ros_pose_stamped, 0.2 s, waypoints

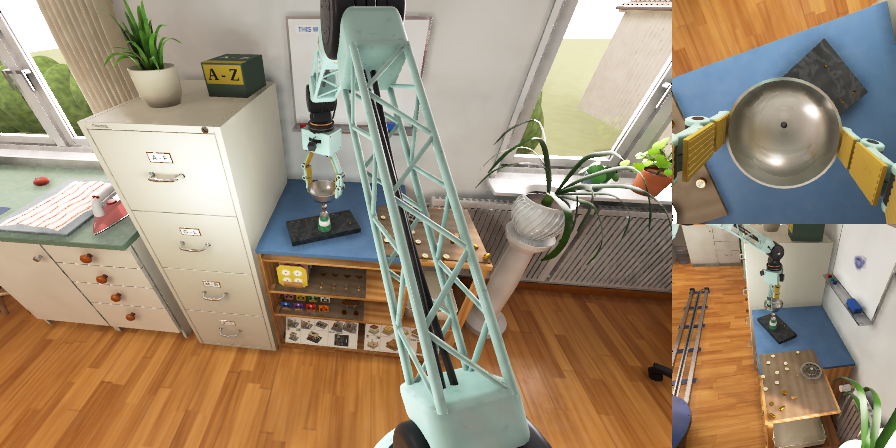R 906 -318 233, 0 0 -100, 91 42 0, 126. Base. Camera 53 164 817, 66 -42 -62, -54 -84 0
pose: {position: {x: 0.9058, y: -0.3182, z: 0.2326}, orientation: {x: -0.537, y: -0.844, z: 0.001, w: 0.000}}
gripper: {position: 0.1258}
base: {forward: 0.0000, left: 0.0000, turn_left: 0.000}

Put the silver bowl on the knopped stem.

pose: {position: {x: 0.9058, y: -0.3182, z: 0.2286}, orientation: {x: -0.535, y: -0.845, z: 0.001, w: -0.001}}
gripper: {position: 0.1156}
base: {forward: -0.0002, left: -0.0005, turn_left: 0.001}
